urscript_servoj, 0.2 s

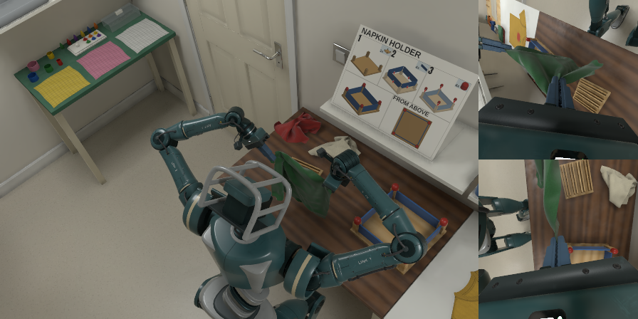R joints 134 49 -95 114 -51 85 -23, 352 -124 1077, 10 30 -95, 99 0 11, 2. L joints 127 63 -98 117 -38 68 55, 351 121 1072, 0 -70 -71, -1 71 -70, 2. Torso joints 265. Base. Camera -430 -529 2369, 43 45 -78, 59 -80 -14
servoj([2.3396, 0.8508, -1.6599, 1.9811, -0.8833, 1.4847, -0.3928]) # right
rq_move(251) # right
servoj([2.2217, 1.1019, -1.7062, 2.0389, -0.6585, 1.1830, 0.9530]) # left
rq_move(250) # left
set_torso([0.265])
set_base([0.000, 0.000, 0.0000])

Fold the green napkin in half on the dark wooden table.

rq_move(250) # right
rq_move(248) # left
